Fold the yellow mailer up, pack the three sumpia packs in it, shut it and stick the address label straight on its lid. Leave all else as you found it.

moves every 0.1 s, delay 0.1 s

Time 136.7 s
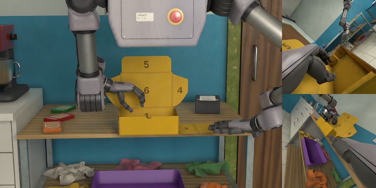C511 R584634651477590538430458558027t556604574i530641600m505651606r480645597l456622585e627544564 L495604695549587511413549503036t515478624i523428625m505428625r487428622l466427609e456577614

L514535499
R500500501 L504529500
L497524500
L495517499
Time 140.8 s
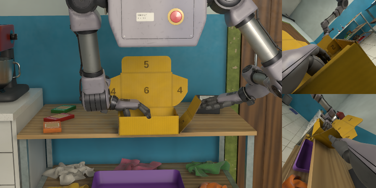C511 R580615690474593528410466529028t556604574i530640601m505653602r480645597l456622585e617562593 L500621695550586510413550503035t515478624i523428625m505428625r487428622l466427609e460577616

Rt507495503i500500501m500499501
Rt522473517i499490510m500491509r500496505l500499501
Rt518443535i497478517m500479515r502486513l501495505
Rt488418545i496469521m500464519r503474519l502491510
Rt442409533m500466513r503474516l504484515 Lt497518500
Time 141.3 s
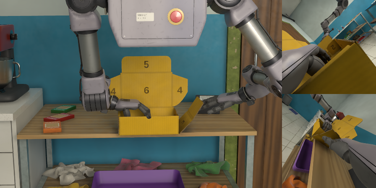C511 R580615690474592528411466529036t570590583i529635606m505647608r480643600l456621586e617562593 L500621695550586510413550503035t515478624i523428625m505428625r487428622l466427609e460577616

Rt446441517i499488505l503487511
Rt462467501m500487502r501485506l502493505
Rt485487497m500492501l501495503
Ri500502499l501496502
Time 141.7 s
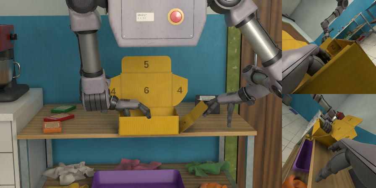C511 R580615690474592528410466529096t522495625i526603625m505608625r483613619l460605601e617562593 L500621695550586510413550503036t515478624i523428625m505428625r487428622l466427609e460577616

Rl501496503
R500498500t499503501i500501500m500497500r500498500 Lt497517500
R500488505502496502500t500505502i500498500m500495500r500495500l501497502
R497476509505492504500
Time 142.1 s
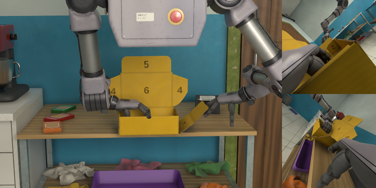C511 R580615690474592528411466529096t515488623i525601626m505601626r484606622l460602603e618562593 L500621695550586510413550503036t515478624i523428625m505428625r487428622l466427609e460577616

R483471508506491504500t500505501i500497500m500496500r500495500l501497502
R467472504505491503500t500505500i500497500m500496500r500495500l501496502
R456477502504492502500i500497500m500496500r500495500 Lt496515501
R452482502504492502500t500503500i500497500m500496500r500495500 Lt497515501
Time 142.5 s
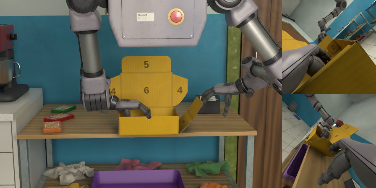C511 R573604693466589531410460515086t515495625i525598626m505595626r485599622l461597606e618562598 L500621695550586510413550503037t515479624i523428625m505428625r487428622l466427609e460577616

R450489502504491503500t500504500i500497500m500495500r500495500l501496502
R452496502504491503500t499504500i500497500m500495500r500495500 Lt497515501
R457503502504491502500i500498500m500495500r500495500l501496502
R463509502504491502500t500503500i500498500m500495500r500495500l501497501
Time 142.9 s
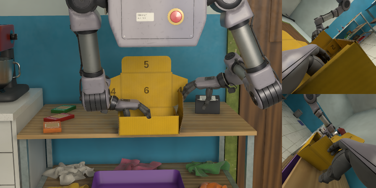C511 R552598694459585531410456501075t515500625i525593626m505588626r485593622l462593608e600573602 L500621695550586510413550503036t515478624i523428625m505428625r487428622l466427609e460577616

R471514502504492503500t500504500i500498500m500495500r500495500l501496501
R476518502504492503500i500498500m500495500r500495500l501496501 Lt497515501
R476522502504491503500t500504500m500495500r500495500l501496500
R478525502504492501500t500504500i500499500m500494500r500495500l500499499
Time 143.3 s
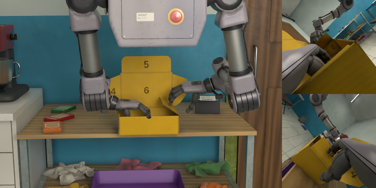C511 R538603695451582531413453486065t515504625i524587626m505582626r486587622l464585610e583577607 L500621695550586510413550503036t515478624i523428625m505428625r487428622l466427609e460577616

R486524503505498495500t500504500m500494500r500495500l500501499
R494521504506504489500t500504500m500494500r500495500l499503498 Lt497514501
R497517503506506487500t500504500i500503500m500500499r500495500l499503498
R499513502506506488500t500504500r500495500l499503498
